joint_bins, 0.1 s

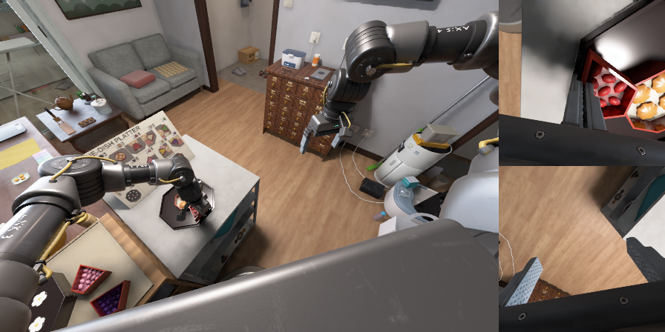R joints 121 49 -119 120 -76 15 158, 454 -344 364, 0 0 -100, 0 100 0, 110. L joints 72 14 -111 89 -65 -17 115, 462 118 56, 0 0 -100, 76 65 0, 2. Torso joints 822. Base. Head -14 52. Camera 123 -18 770, 59 -15 -79, -24 -97 0

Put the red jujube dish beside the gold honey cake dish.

128 128 128 128 128 128 128 255 127 128 128 126 129 128 127 0 128 128 128 128 128 128
